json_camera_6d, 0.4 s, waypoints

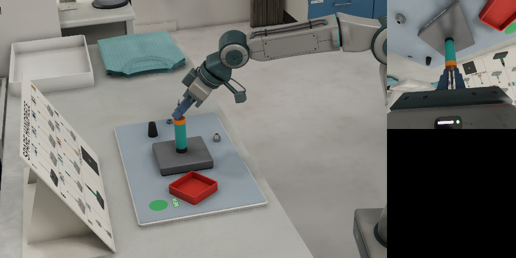R -36 -42 1595, -58 63 52, -26 45 -85, 14. Base. Camera 852, -5 -88 -47
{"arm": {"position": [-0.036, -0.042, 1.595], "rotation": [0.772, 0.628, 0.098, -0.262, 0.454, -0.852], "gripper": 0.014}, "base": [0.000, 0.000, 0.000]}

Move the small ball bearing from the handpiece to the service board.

{"arm": {"position": [-0.039, -0.093, 1.570], "rotation": [0.777, 0.622, 0.098, -0.261, 0.460, -0.849], "gripper": 0.000}, "base": [0.000, 0.000, 0.000]}
